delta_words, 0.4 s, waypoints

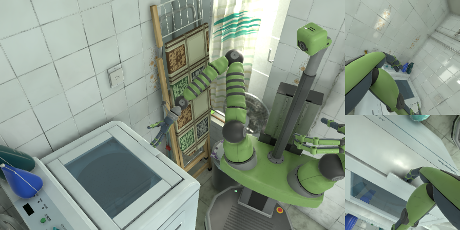R -130 1075 967, -70 -3 -72, -1 100 -3, 118, tips 15 -28 141, 24 121 141, 6 121 142. L 391 568 533, -58 35 73, 80 8 60, 118, tips 15 27 141, 23 -110 144, 6 -110 144. Camera 2201, -1 69 72, 100 1 0

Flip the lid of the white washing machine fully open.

R left 7 up 92 near 7 tipnear 1 tipleft 2 close 7i499483504m500483503 L near 1
